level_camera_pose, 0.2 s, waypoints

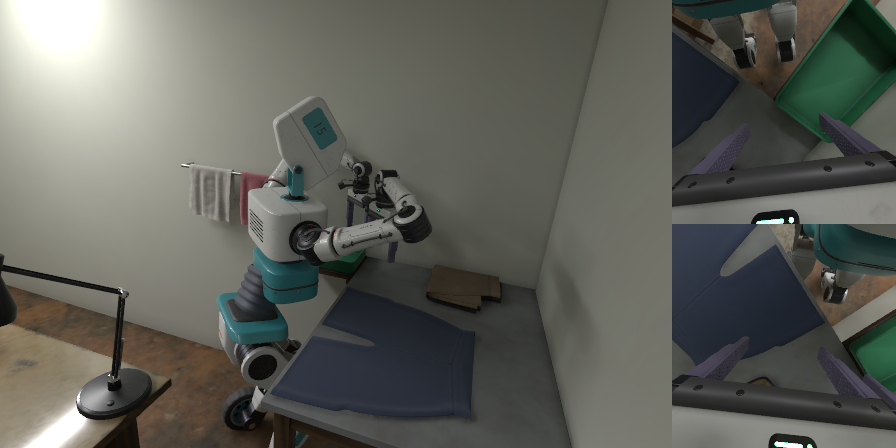R 189 544 1318, 0 100 0, -44 0 90, 128. L 124 567 1577, 0 100 0, -44 0 90, 128. Base. Camera 751, 2 32 95, 100 -6 0
R547636580500600500456500590128 L531642644500600500456500590128 B500500500

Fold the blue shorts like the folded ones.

R547636579 B501500405
